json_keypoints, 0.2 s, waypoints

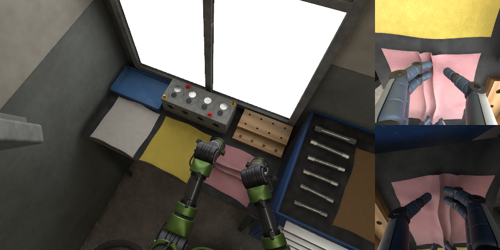R 529 -26 32, 0 0 -100, -98 21 0, 22, tips 0 -20 146, 12 19 146, -12 18 147. L 574 150 32, 0 0 -100, 96 -28 0, 22, tips 0 20 146, 12 -19 147, -12 -19 147. Base. Camera 155 71 1247, 40 18 -90, 26 -96 -7
{"right": {"points": [529.3, -26.7, 151.7, 549.8, -30.9, 31.7, 509.0, -21.9, 31.7], "thumb": [0.0, -20.2, 145.6], "index": [11.5, 18.7, 146.4], "middle": [-11.5, 18.5, 146.8]}, "left": {"points": [573.7, 149.5, 152.2, 593.6, 143.8, 32.1, 553.5, 155.5, 32.2], "thumb": [0.0, 20.1, 145.7], "index": [11.5, -18.9, 146.7], "middle": [-11.5, -18.6, 146.8]}, "base": [0.0, 0.0, 0.000]}

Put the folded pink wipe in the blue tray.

{"right": {"points": [529.1, -26.4, 145.0, 549.7, -30.6, 25.1, 508.9, -21.7, 25.0], "thumb": [0.0, -19.9, 146.0], "index": [11.5, 18.8, 146.6], "middle": [-11.5, 18.9, 146.9]}, "left": {"points": [573.6, 149.8, 144.4, 593.7, 144.0, 24.4, 553.0, 155.9, 24.5], "thumb": [0.0, 20.4, 145.8], "index": [11.5, -19.3, 146.8], "middle": [-11.5, -19.0, 146.9]}, "base": [0.1, 0.1, 0.000]}
